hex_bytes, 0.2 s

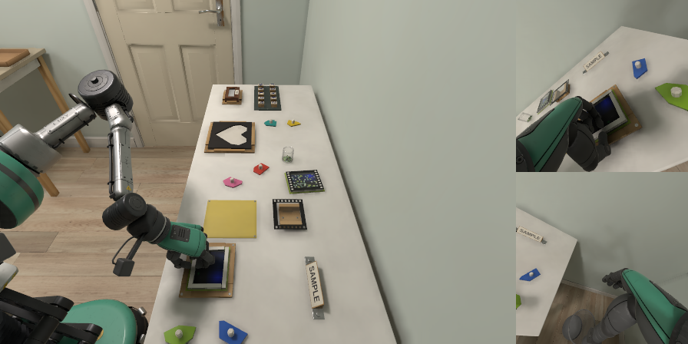R -160 366 8, 0 100 -1, 95 0 -30, 96, tips 15 -12 123, 21 106 124, 4 106 125, -13 107 122, -28 104 102. L -143 602 319, 0 100 0, -100 0 -6, 2, tips 17 -34 106, 19 -57 108, 6 -45 67, -10 -42 59, -22 -40 54. Base. Camera 1410, 1 68 73, 100 -1 0

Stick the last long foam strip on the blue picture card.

800800800800800800000800800800800800800800800800800800800800800800800800800800800800E7680082C80C7F37BA7FF80180D83480180581F7F980A816800800800
